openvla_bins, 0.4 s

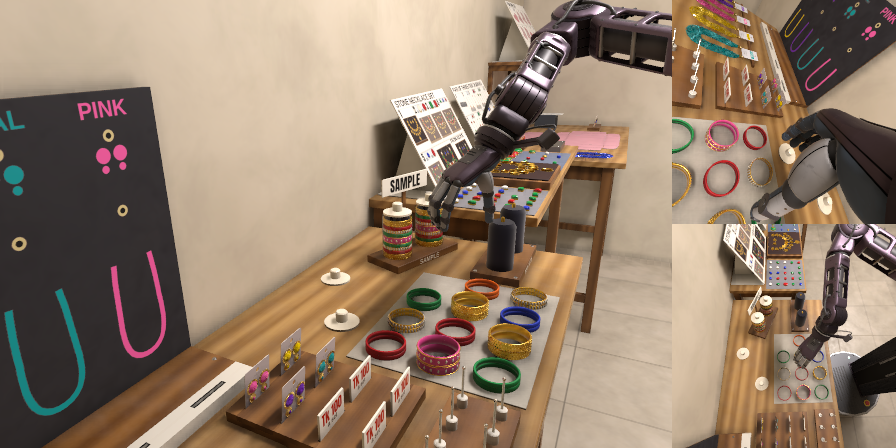R 208 -6 783, 4 95 32, -95 14 -29, 73, tips 13 -3 105, 18 82 106, 3 82 105, -10 83 102, -24 83 88. Base. Camera 454, -4 -95 -32

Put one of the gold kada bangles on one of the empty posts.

145 158 174 126 84 113 232 128 128 128 128 128 128 128 128 128 128 128 128 128 128 128 128 128 128
